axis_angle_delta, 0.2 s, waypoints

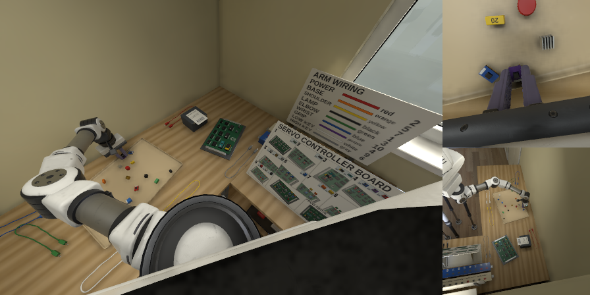R 775 378 23, 0 1 -100, -63 78 0, 16. Base. Head -15 55. Camera 240 -19 689, 56 -15 -82, -26 -97 0

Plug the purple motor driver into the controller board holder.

position: 0.0 0.0 0.5; gripper: 0.0
